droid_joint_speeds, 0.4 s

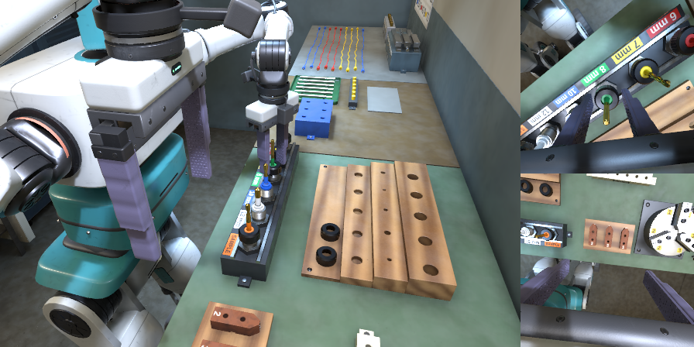R joints 140 57 -95 113 -48 112 -117, 307 -256 328, 0 0 -100, 0 -100 0, 128. L joints 103 52 -94 134 -80 89 54, 315 181 101, 0 0 -100, 45 89 0, 50. Torso joints 344. Base. Camera 479 -535 581, -22 79 -57, 97 25 -2

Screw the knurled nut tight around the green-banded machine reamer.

[0.00, 0.00, 0.00, 0.00, 0.00, 0.00, 0.00, 0.00, 0.10, -0.02, -0.10, 0.01, 0.01, -0.05, 2.08, 0.61, 0.000, 0.000, 0.000, 0.000]
